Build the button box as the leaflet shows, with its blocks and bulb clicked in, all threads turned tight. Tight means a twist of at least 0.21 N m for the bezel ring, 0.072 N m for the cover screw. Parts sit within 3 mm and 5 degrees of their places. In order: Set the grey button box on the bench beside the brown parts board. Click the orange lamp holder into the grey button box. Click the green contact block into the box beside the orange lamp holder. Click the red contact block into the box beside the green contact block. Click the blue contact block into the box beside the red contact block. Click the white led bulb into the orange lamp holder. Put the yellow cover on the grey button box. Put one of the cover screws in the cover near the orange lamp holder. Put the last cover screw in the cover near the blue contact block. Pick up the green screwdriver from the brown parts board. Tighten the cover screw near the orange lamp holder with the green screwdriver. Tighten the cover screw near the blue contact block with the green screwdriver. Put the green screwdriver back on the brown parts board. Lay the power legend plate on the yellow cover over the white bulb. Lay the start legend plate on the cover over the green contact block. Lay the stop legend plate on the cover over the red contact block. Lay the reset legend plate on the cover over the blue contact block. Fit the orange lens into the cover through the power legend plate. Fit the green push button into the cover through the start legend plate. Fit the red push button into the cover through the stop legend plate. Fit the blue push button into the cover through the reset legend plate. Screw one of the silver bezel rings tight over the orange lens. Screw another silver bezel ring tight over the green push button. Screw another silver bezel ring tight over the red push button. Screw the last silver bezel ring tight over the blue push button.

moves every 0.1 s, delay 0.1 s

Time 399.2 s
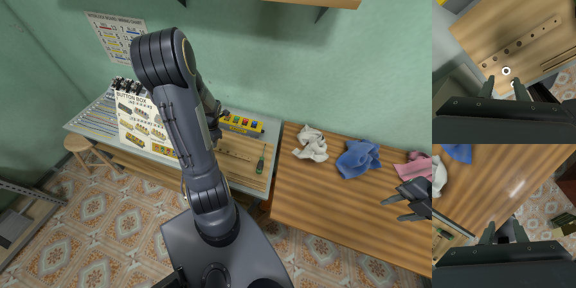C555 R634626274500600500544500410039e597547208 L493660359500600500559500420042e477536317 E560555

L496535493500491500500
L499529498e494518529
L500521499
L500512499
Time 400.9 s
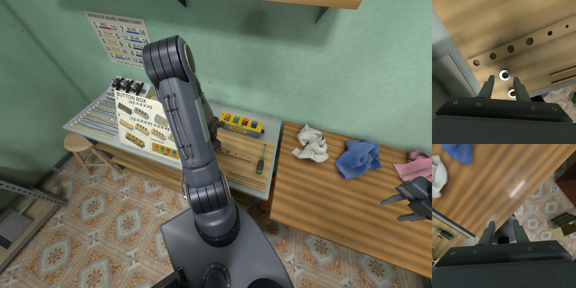C555 R634626274500600500544500410039e597547208 L492675356500600500569500428042e475544331 E560555

hold
hold
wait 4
L501508498
L501518497
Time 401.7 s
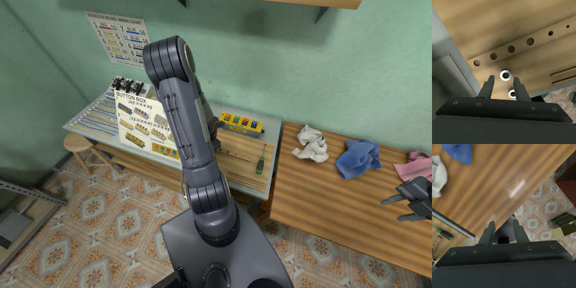C555 R634626274500600500544500410039e597547208 L492675356500600500569500428042e475544331 E560555

L501523497
L500520498
L500512499
hold
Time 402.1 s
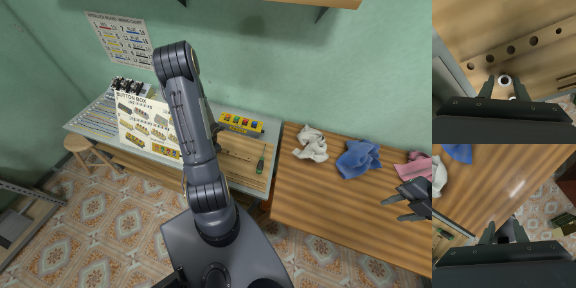C555 R634626274500600500544500410039e597547207 L492683356500600500569500427042e477550339 E560555

hold
L499499499500500500460
L500499499500500500460
L500499499500500500460
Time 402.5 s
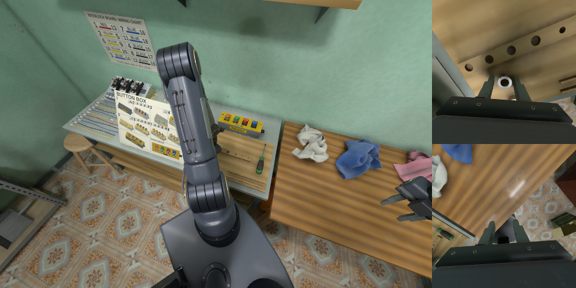C555 R634626274500600500544500410039e597547207 L492685356500600500569500427041e477551340 E560555

L500499499500500500466
hold
hold
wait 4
L499490499
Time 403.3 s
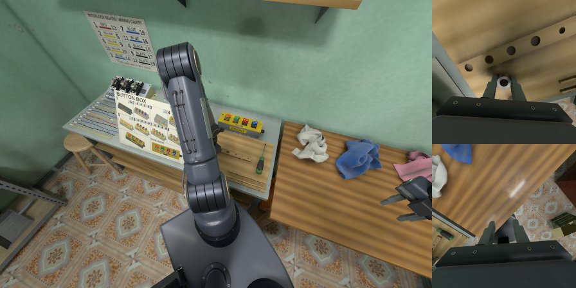C555 R634626274500600500544500410039e597547207 L492685356500600500569500428029e477551340 E560555

L499479499
L499465499
L500454499500499500500
L504447503500493500500
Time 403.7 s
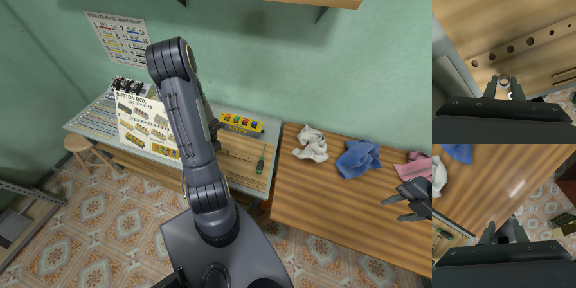C555 R634626274500600500544500410039e597547207 L492674356500600500569500428029e475545333 E560555

L509449507500486500500
L515462513500476500500
L520476519500468500500
L522490522500462500500
